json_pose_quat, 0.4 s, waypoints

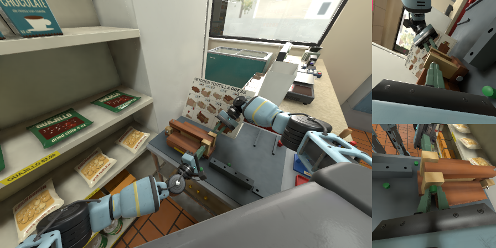R 541 -310 934, -19 74 -64, 72 55 42, 17. L 462 -205 933, 61 -79 0, -20 -16 -97, 0. Base. Head -17 41. Camera 130 -24 1422, 72 -21 -66, -28 -96 0
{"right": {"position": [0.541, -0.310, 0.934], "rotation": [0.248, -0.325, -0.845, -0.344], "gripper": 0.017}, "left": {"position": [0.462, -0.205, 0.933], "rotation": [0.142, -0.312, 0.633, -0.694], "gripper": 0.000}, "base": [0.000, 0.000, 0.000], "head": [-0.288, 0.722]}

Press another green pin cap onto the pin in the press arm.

{"right": {"position": [0.543, -0.313, 0.934], "rotation": [0.248, -0.326, -0.845, -0.344], "gripper": 0.000}, "left": {"position": [0.452, -0.192, 0.932], "rotation": [0.142, -0.313, 0.633, -0.693]}}
